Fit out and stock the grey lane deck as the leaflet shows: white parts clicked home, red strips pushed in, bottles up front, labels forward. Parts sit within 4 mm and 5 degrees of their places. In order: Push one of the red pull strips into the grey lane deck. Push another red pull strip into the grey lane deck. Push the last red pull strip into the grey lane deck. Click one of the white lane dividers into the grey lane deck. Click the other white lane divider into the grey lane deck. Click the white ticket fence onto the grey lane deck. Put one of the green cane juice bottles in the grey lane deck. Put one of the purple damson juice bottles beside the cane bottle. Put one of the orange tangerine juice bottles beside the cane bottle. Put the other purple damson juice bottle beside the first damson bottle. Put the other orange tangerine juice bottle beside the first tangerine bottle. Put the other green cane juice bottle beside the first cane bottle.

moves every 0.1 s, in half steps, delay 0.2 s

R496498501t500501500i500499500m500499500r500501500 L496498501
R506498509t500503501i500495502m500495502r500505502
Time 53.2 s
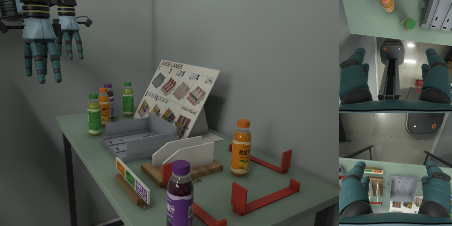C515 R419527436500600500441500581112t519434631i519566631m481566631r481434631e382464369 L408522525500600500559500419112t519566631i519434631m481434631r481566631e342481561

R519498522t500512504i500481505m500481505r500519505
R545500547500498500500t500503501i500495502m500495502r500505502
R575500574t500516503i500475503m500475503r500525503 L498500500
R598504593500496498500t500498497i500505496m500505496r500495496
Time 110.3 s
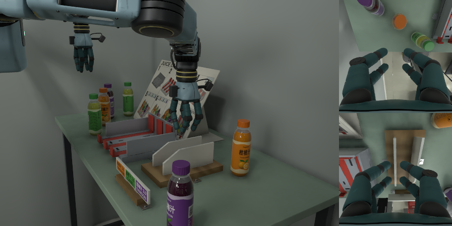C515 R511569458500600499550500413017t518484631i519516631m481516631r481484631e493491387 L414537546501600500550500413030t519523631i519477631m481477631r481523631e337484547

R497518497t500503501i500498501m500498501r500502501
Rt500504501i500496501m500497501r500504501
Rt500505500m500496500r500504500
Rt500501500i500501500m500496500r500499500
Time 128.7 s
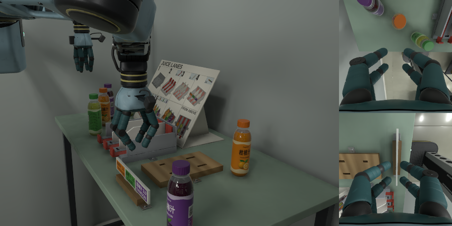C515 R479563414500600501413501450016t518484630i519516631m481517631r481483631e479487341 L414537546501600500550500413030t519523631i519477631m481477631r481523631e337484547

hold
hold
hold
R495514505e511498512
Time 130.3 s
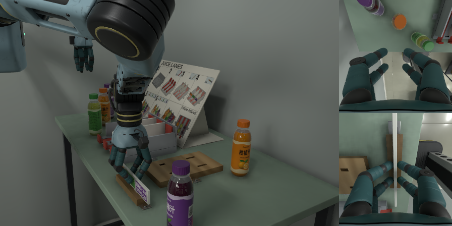C515 R475587419500600500413500450006t518488631i519511631m481511631r481488631e485495352 L414537546500600500550500413030t519523631i519477631m481477631r481523631e337484547

Rt500502499i500498499m500497499r500503499
Rt500516491i500477486m500477486r500525487
Rt500529480i500461468m500461468r500541470
Rt500535473i500455455m500455454r500545458
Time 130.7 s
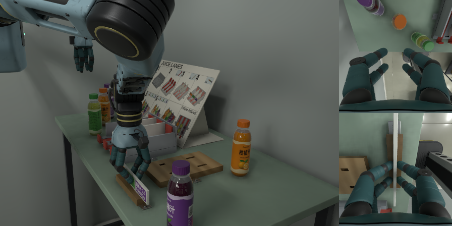C515 R475587419500600500413500450003t518490632i519509631m481508631r481488631e485495352 L414537546500600500550500413030t519523631i519477631m481477631r481523631e337484547

hold
Rr500543459
R498496498r500543460
R500490498t500533475
R498478500
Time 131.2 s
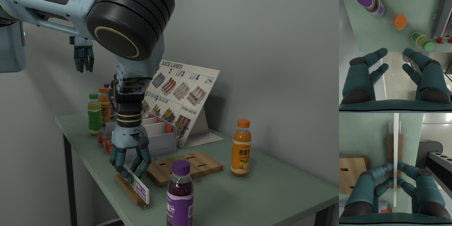C515 R475587419500600500413500450000t518492630i519507630m481506630r481491629e485495352 L414537546500600500550500413030t519523631i519477631m481477631r481523631e337484547

R495456505
R487438515
R463432547
R438436583e537490586
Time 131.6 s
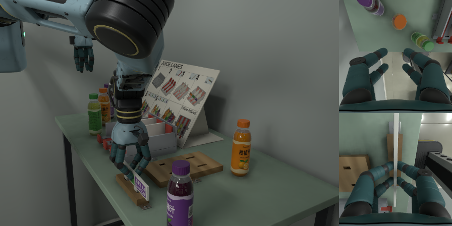C515 R475583419501600500413501450000t518492630i519507630m481506630r481491629e485494351 L414537546500600500550500413030t519523631i519477631m481477631r481523631e337484547

R422454619e546504637
R418470641e537512672
R423484656e520520684
R433492662e498524680
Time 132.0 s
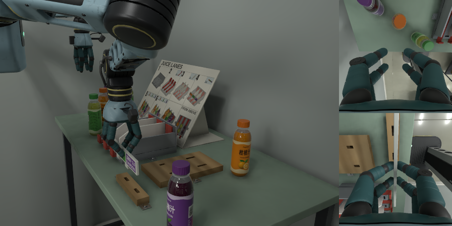C515 R467573431501600500413501450000t518492630i519507630m481506630r481491629e490492362 L414537546500600500550500413030t519523631i519477631m481477631r481523631e337484547

R448500667e478524673
R460504664502502502500
R475512647
R487522619
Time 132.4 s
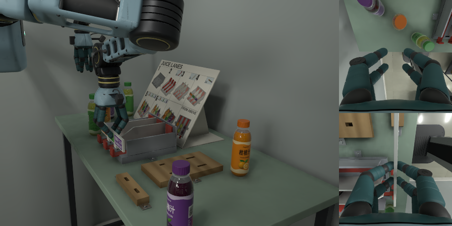C515 R456571458501600499413500450000t518492630i519507630m481506630r481491629e491496394 L414537547500600500550500413030t519523631i519477631m481477631r481523631e337484547

R495536573
R501544534
R504534507
R503518497
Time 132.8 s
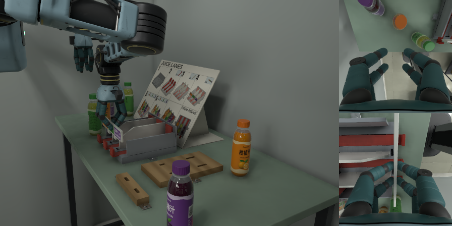C515 R453574480500600498413499451000t518492630i519507630m481506630r481491629e484500413 L414537547500600500550500413030t519523631i519477631m481477631r481523631e337484547

hold
hold
R500500498
hold
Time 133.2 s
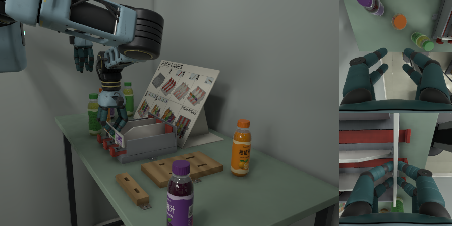C515 R453579481500600500413500451000t518492630i519507630m481506630r481491629e483502414 L414537546500600500550500413030t519523631i519477631m481477631r481523631e337483547

R502504498500498500500
R504510499500494500500
R504516499500492500500
R502516500
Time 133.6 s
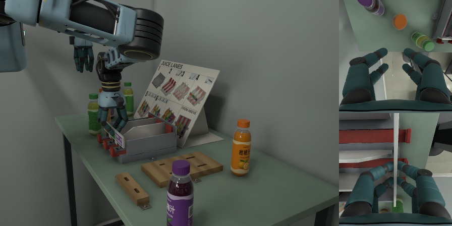C515 R453579481500600500413500450000t518492630i519507630m481506630r481492629e483502414 L414537547500600500550500413030t519523631i519477631m481477631r481523631e337483547

R500514498
R500512498
R499512496
R499510496
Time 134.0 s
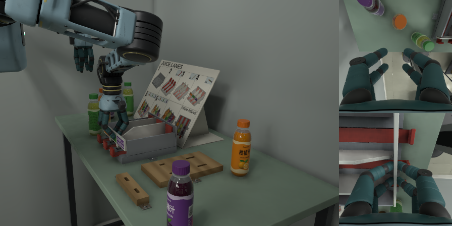C515 R454582481500600500415500448000t518493630i519507630m481506630r481491629e482503414 L414537547500600500550500413030t519523631i519477631m481477631r481523631e337484547

R499508496
hold
hold
hold
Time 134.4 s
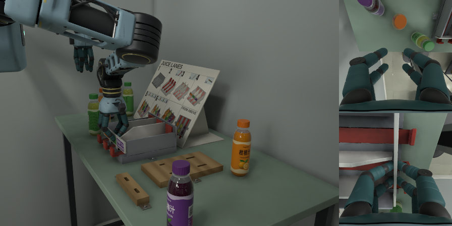C515 R454584481500600500415500448000t518493630i519507630m481506630r481491629e482504414 L414537546501600500550500413030t519523631i519477631m481477631r481523631e337483547

hold
R500506498
R500514498
R500522498i500456454m500456453
R500524498
R500522498
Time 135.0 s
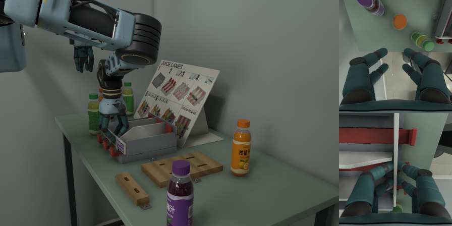C515 R454585481500600500415500448000t518493630i519507630m481506630r481491629e481505414 L414537546501600500550500413030t519523631i519477631m481477631r481523631e337484547

R500520498i500456456m500456455r500543459
R500504498
R500492498
R500490498
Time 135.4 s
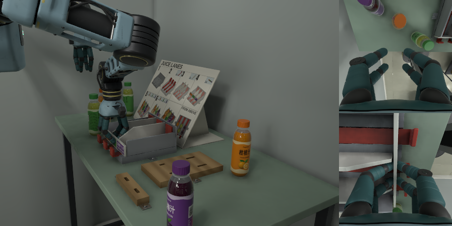C515 R454586481500600500415500448000t518492630i519507630m481506630r481491629e481506415 L414537546501600500550500413030t519523631i519477631m481477631r481523631e338483547

R500490498
hold
hold
hold
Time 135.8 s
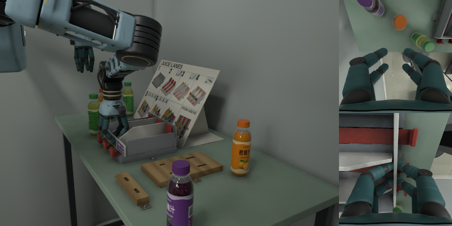C515 R454586481500600499415499448000t518492630i519507630m481506630r481491629e481506414 L414537547500600500550499413030t519523631i519477631m481477631r481523631e337484547

hold
R500496498t500519489i500472482m500472481r500527483 L505498485500506500500
R500498498t500499500i500499500m500499500r500499500 L514500472500514500500
Rt500498500i500502500m500502500r500498500 L524500458500536500500
R500496498500500500500t500496500i500504500m500504500r500496500 L528500451500560500500
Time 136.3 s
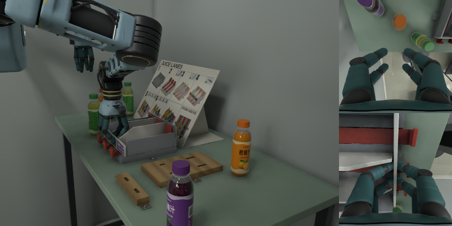C515 R454586481500600500415500448000t518492630i519507630m481506630r481491629e481506414 L414537546500600500550499413030t519523631i519477631m481477631r481523631e337484547

R500480498 L533500444500580500500
R500458498t500501499i500499499m500499499r500501499 L534502439500592500500
R501422494t500496500i500505500m500506500r500497500 L533504437500596500500
R503396487t500493501i500508500m500509500r500494501 L533506437500596500500
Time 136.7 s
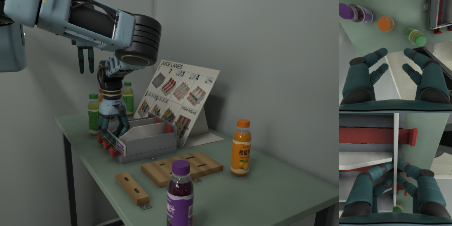C515 R454585481500600500415500448007t518488630i519511631m481510631r481487630e481505414 L419537539500600500522500403030t519523631i519477631m481477631r481523631e343485550

R512382469t500492501r500493501 L532510440500590500500
R523384448t500493501i500507500m500507500r500493501 L529514445500582500500
R537396418t500495501i500506501m500506501r500494501 L523520454500560500500
R549408395 L517522466500538500500
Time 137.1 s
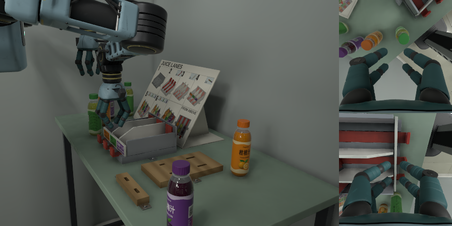C515 R454570480500600500415500448019t518482631i519517630m481517631r481483630e485498411 L425538529500600500467500406030t519523631i519477631m481477631r481523631e352487552

R559424375t500498500e534454366 L510518479500518498500
R562438364i500501500e521458354
R565452357498498500500m500501500e506466341
R565462355498496500500e490476334 L497498497e502496500
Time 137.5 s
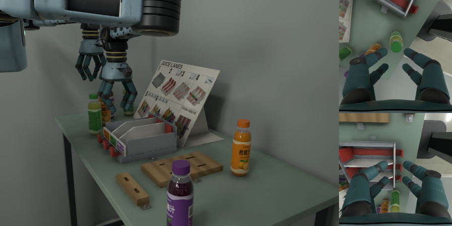C515 R462553464500600501415501448029t518478631i519522631m481522631r481478631e492489394 L428542523499600500442500419030t519523631i519477631m481477631r481523631e358490553

R566470353e472486332 Le504496499
R568476350496494501500e452490336
R570482350496494501500e434494340
R568486350496492501500e418498350
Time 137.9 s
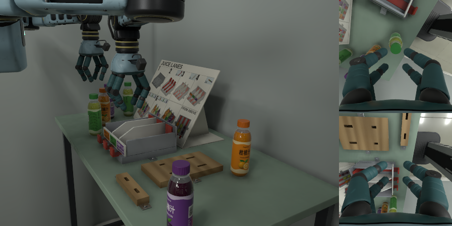C515 R473546441500600502416501446030t518477631i519523631m481523631r481477631e491484366 L428542522500600500441500419030t519523631i519477631m481477631r481523631e358490553

R568488350
R568490350498494498500
R568494350498494498500
R568496350498492498500
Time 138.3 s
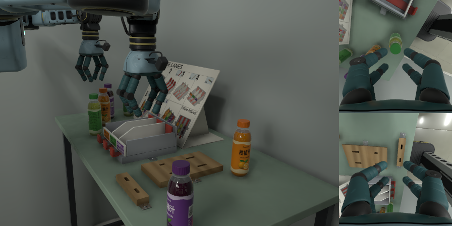C515 R485543416499600501418500443030t518477631i519523631m481523631r481477631e478484339 L428542522500600500441500419030t519523631i519477631m481477631r481523631e358490553

R568498352
R563500359498496498500e416506453
R551500385e440508468 Le504498499
R537500416498498498500e461508482
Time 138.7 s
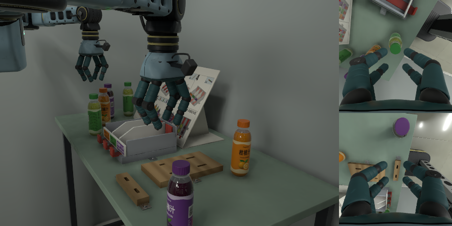C515 R497542391500600501420501440030t518477631i519523631m481523631r481477631e460484323 L428542522500600500441500419030t519523631i519477631m481477631r481523631e358490553

R520498451
hold
hold
hold
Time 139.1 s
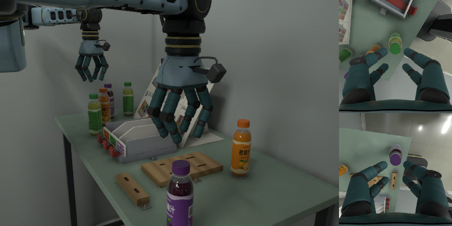C515 R504542375500600501421501439030t518477631i519523631m481523631r481477631e451485319 L428542522500600500441500419030t519523631i519477631m481477631r481523631e358489553

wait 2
L498500500
L497500503
R498500500
hold
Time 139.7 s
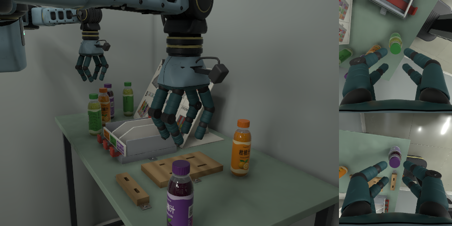C515 R504542374500600500421500439030t518477631i519523631m481523631r481477631e451485319 L428542522500600500441500419030t519523631i519477631m481477631r481523631e358489553

hold
hold
L496518499
L496538499
L496566499
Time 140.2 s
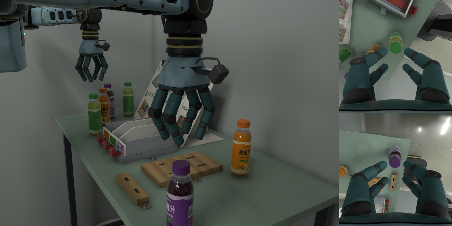C515 R504542374500600500421500439030t518477631i519523631m481523631r481477631e451485319 L428542523500600500441500419030t519523631i519477631m481477631r481523631e358489553

L496580499t500499500i500501500m500501500r500499500
L496574499500500500500t500494498i500510497m500510497r500490497
L496556499t500497500i500503500m500503500r500497500
L498532498t500493498i500512496m500512496r500488496
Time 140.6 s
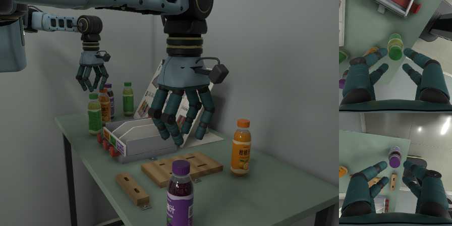C515 R504542374500600500421500439030t518477631i519523631m481523631r481477631e451485319 L428553522500600500441500419029t519523631i519478631m481478631r481522631e358492552

Lt500501501i500497501m500497501r500503501
L498504500
hold
Lr500503501
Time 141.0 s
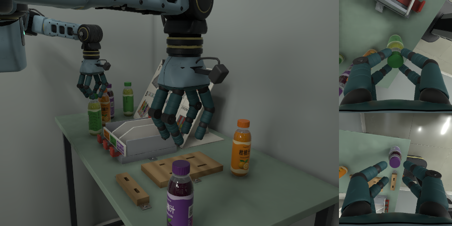C515 R504542374500600500421500439030t518477631i519523631m481523631r481477631e451485319 L428559522500600500441500419016t519517630i519485629m481485629r481515629e358494552

hold
Lt500499499i500503499m500503499r500497499
Lt500495499i500508498m500508498r500492498
Lt500499500i500502500m500502500r500498500
Lt500497500i500505499m500505499r500495499
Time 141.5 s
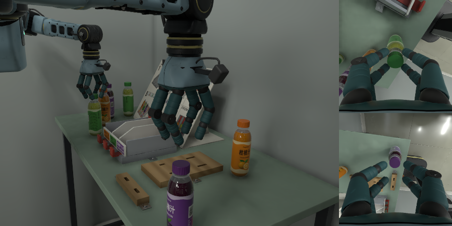C515 R504542374500600500421500439030t518477631i519523631m481523631r481477631e451485319 L428559522500600500441500419024t519520631i519480631m481480631r481520631e358494552

Lt500501500i500500501m500500501r500500501
Lt500497500i500505499m500505499r500495499
Lt500497501i500503501m500503501r500497501
Lr500497501
Lt500496501i500497501m500498501r500502501
Lt500499500i500501500m500501500r500499500
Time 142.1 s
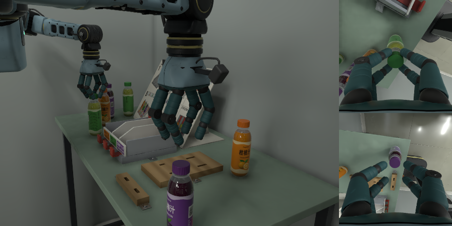C515 R504542374500600500421500439030t518477631i519523631m481523631r481477631e451485319 L428559522500600500441500419013t519516631i519486630m481487630r481514630e358494552

Lt500497498i500507497m500506497r500493497
Lt500496498i500510497m500509497r500492497
Lt500497499i500507498m500506498r500494498
hold
L498494498t500497499
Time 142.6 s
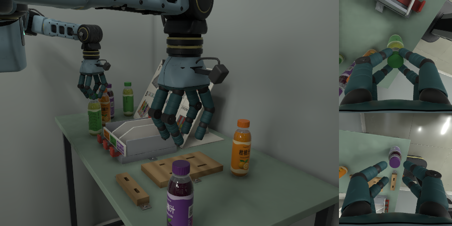C515 R504542374500600500421500439030t518477631i519523631m481523631r481477631e451485319 L428559522500600500441500419010t519513631i519487631m481488630r481512631e358494552

L498486498i500506498
L500468498500496500500r500494498
L500444498500490500500i500507497m500506498r500493497
L505424495500472500500t500496498m500507497r500492497
L510408488500446500500i500508497
